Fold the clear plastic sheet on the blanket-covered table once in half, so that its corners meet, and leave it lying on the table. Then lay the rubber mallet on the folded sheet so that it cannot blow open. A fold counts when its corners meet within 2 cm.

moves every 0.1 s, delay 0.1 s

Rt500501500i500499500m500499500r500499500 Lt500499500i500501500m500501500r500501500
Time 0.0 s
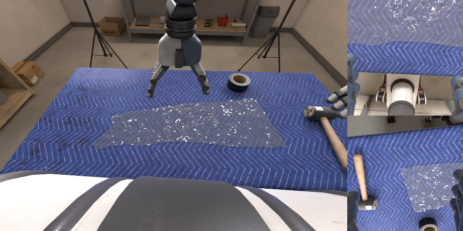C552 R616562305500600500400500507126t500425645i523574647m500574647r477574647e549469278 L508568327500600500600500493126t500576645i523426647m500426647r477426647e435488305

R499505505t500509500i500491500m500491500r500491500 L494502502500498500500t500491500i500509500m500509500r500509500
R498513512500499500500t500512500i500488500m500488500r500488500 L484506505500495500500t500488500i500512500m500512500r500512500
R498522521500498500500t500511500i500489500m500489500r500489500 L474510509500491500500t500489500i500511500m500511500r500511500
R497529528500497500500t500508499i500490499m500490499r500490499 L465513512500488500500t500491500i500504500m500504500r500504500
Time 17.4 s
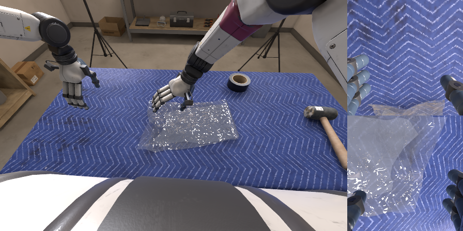C552 R501612352456590494413457475121t500431646i523570647m500570647r477566647e545502303 L422600356500600500521500598099t500560645i523442646m500442646r477442646e388507293

R541471502503504496500t500496499r500505499
R549484502503504496500t500497499
R553494501502504496500r500501500
R554499501502504496500
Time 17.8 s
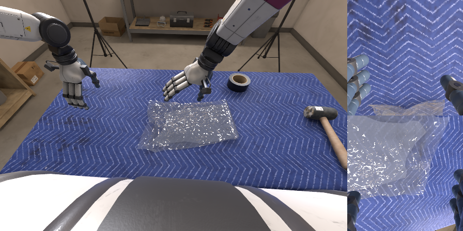C552 R517599353461592501410462479126t500425645i523574646m500574647r477574646e552489297 L422600356500600500521500598099t500560645i523442646m500442646r477442646e388507293

R554501501503504496500e517493497
R554502501503504496500e512495497
R555501501503504496500
R555501501503504496500
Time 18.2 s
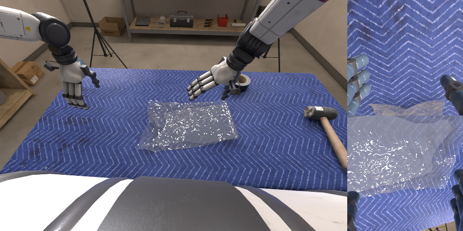C552 R541599353466594507407467483126t500424645i523574646m500574647r477574647e559485296 L422600356500600500521500598099t500560645i523442646m500442646r477442646e388507293

R554501502503504496500
R554502501502504496500e515500500
R554502501502504496500
R554502502503504495500
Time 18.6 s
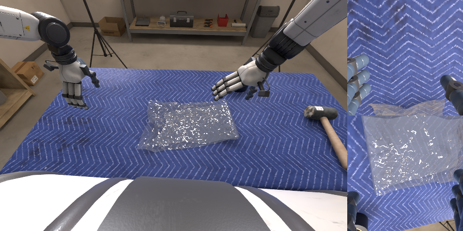C552 R564599354471595513405473487126t500424645i523574646m500574647r477574647e568484295 L422600356500600500521500598099t500560645i523442646m500442646r477442646e388507293

R554503501503505496500
R554503501503505496500e528504498
R554503502503504496500
R554503502503504496500
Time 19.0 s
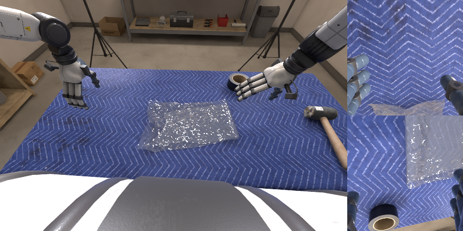C552 R587601354477596519403478493126t500424645i523574646m500574647r477574647e579486295 L422600356500600500521500598099t500560645i523442646m500442646r477442646e388507293

R554504501503504496500
R554504501503505495500e517510502 L502501500t500493500i500506500m500506500r500506500
R554504502503505495500 L510503499500498500500t500487500i500513500m500513500r500513500
R553504502504504496500 L520505498500497500500i500513500m500513500r500513500
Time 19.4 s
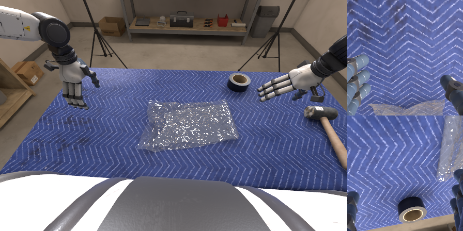C552 R611602355484596524401484498126t500424645i523574646m500574647r477574647e589489295 L423600356500600500521500598098t500559645i523443646m500443646r477443646e388507293

R554505502504504496500 L530507496500496500500i500506500m500506500r500506500
R555505502503505496500 L537508495500495500500t500495500i500504500m500504500r500504500
R554505502503505496500e527518497 L540510495500493500500t500503500
R554505502503504496500 L543511495500493500500t500503500
